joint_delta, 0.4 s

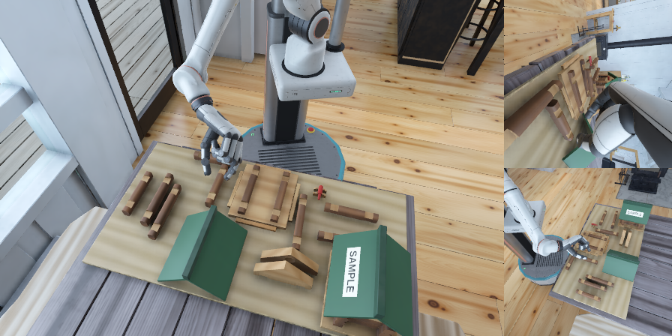R joints 57 31 111 56 70 144, 548 -358 97, 69 -27 -67, 37 93 1, 23, tips 22 35 176, 22 97 178, 9 62 105, -14 57 94, -30 56 84. Torso joints 473. Base. Camera 1177 -322 872, -63 7 -77, 10 99 0

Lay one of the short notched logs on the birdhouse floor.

R500505501505498491500t500500500i500500500m500500500r500500500l500500500 B500500500
